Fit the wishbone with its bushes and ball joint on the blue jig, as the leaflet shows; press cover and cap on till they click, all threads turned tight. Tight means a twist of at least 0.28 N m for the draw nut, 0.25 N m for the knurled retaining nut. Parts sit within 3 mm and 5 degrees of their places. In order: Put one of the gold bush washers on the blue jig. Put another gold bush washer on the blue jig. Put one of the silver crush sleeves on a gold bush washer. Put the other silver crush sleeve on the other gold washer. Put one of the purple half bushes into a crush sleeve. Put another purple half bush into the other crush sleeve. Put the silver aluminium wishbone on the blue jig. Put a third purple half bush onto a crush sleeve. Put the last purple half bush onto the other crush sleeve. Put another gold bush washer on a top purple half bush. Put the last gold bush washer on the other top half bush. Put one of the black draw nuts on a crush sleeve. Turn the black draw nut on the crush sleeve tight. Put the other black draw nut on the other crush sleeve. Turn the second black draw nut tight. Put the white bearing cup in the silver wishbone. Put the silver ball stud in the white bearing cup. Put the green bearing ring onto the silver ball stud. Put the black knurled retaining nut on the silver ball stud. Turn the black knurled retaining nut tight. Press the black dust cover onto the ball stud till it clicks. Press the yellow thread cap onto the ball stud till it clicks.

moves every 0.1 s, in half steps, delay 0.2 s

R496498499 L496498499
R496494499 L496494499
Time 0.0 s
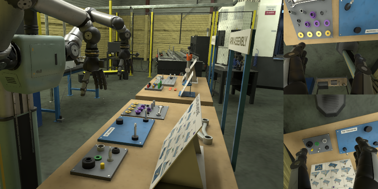C514 R449557498500600500536500593126t500425645i523574647m500574647r477574647e405469439 L477554609501600500464500407126t500576645i523426647m500426647r477426647e415466650

R498482499e502484501 L496482499e503484499
R498468499e502468501 L496466499e504466499
R496456499e502458501 L496454499e503456497
R494446498e497456501 L496446499e499454496
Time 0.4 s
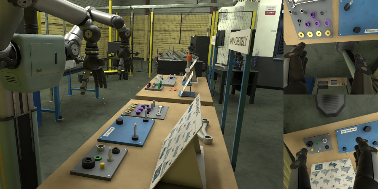C514 R449554498500600500536500593126t500425645i523574647m500574647r477574647e405465439 L477550609501600500464500407126t500576645i523426647m500426647r477426647e414462650

R496450499e497458501 L498450499e501456496
R498458499e502460501 L498456499e505458498
R498462499e504462501 L496460499e504460499
R498458499e502460501 L496458499e503458499
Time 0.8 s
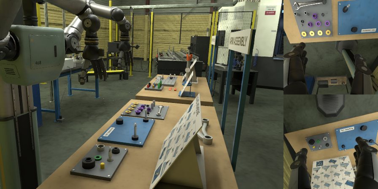C514 R449543498500600500536500593126t500425645i523574647m500574647r477574647e405456439 L477540609501600500464500407126t500576645i523426647m500426647r477426647e414452650

R496458499e502460501 L496458499e503458499
R496458499e502460501 L496456499e504458499
R496464499e504462499 L496462499e506462500
R496476499e506470500 L496476499e510470502
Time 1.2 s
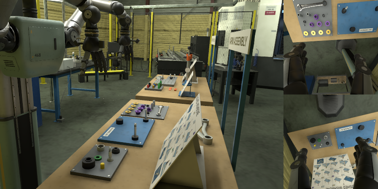C514 R449534498500600500536500593126t500425645i523574647m500574647r477574647e405446439 L477531609501600500464500407126t500576645i523426647m500426647r477426647e414443650

hold
hold
hold
hold
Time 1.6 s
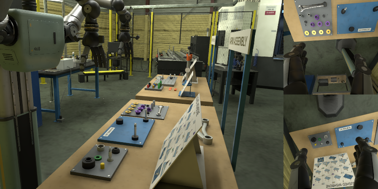C514 R449532498500600500536500593126t500425645i523574647m500574647r477574647e405443439 L477529609500600499464500407126t500576645i523426647m500426647r477426647e415440651

hold
B500502501
B502511505
B506524511
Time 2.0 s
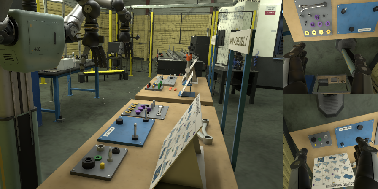C514 R449531498500600500536500593126t500425645i523574647m500574647r477574647e405443439 L477528609501600500464500407126t500576645i523426647m500426647r477426647e414440651

B508533515
B507534515
B505525511
R492498497 B503511505
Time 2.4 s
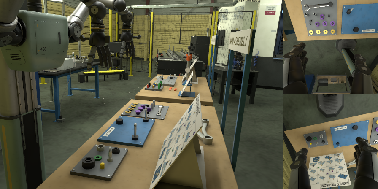C514 R458532512500600500533500594126t500425645i523574647m500574647r477574647e416443452 L481528624500600500468500405126t500576645i523426647m500426647r477426647e417440663

L485488482
hold
hold
hold
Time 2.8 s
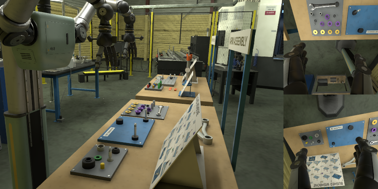C514 R459531514500600500532500595126t500425645i523574647m500574647r477574647e418443453 L481528627501600500468500405126t500576645i523426647m500426647r477426647e417439666

hold
hold
hold
hold
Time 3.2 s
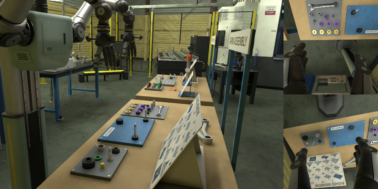C514 R460532516500600500532500595126t500425645i523574647m500574647r477574647e419443454 L483529628500600499469499405126t500576645i523426647m500426647r477426647e418440666

hold
R496498494 L495496496
L499502504500498500500
L502504511498492499500
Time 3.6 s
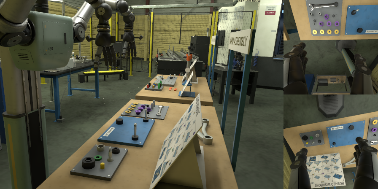C514 R459531515500600500532500595126t500425645i523574647m500574647r477574647e418443454 L482528627501600500468500405126t500576645i523426647m500426647r477426647e418440666

R499500504 L503504516496484499500
L499506519495478496500
L499508521493470495500
L499512525492464497500
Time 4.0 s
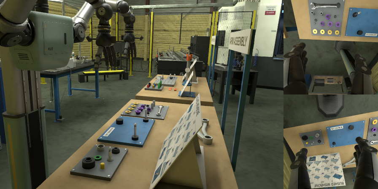C514 R460532516500600500532500595126t500425645i523574647m500574647r477574647e419443455 L483530631502600497479498402126t500576645i523426647m500426647r477426647e416442669

L502520530490456498500
L503528533490452498500
L503534533489448500500
L502540530487444502500e490556535
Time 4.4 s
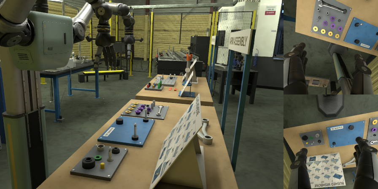C514 R459532515500600500532500595126t500425645i523574647m500574647r477574647e419443454 L484534637505599491511490401126t500576645i523426647m500426647r477426647e413450676

L502548524486442503500e495568537
L502556518485440507500e503572533
L502562511486440510500e509574529
L504568501487440512500e515576524
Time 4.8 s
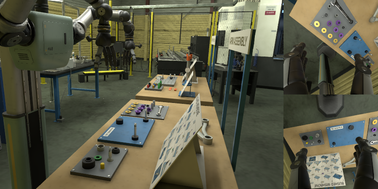C514 R459532516500600500532500595126t500425645i523574647m500574647r477574647e419443454 L486545643508598482552481417126t500576645i523426647m500426647r477426647e411464683

L505570491488442515500e523578519
L506572483489444517500e529576515
L507572475491446518500e538572505
L509570469495448519500e544568501
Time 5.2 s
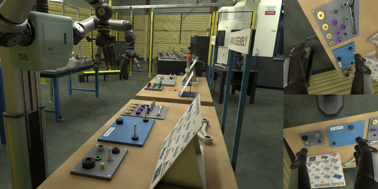C514 R459532516500600500532500595126t500425645i523574647m500574647r477574647e419443454 L487560642506597475585482450126t500576645i523426647m500426647r477426647e415480687

L510564465499452519500e548560498
L512558462502456518500e555552490
L512552462505458517500e555542484
L514546462508460513500e558534481
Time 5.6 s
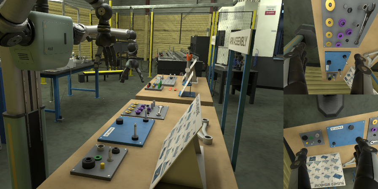C514 R460532516500600500532500595126t500425645i523574647m500574647r477574647e419443454 L490575635501597474599495484126t500576645i523426647m500426647r477426647e425493687

L514540467510464512500e556530480
Re502500505 L517532472514466509500e556520476
L516526478514470507500e553512477
L521518482518470504500e554502475
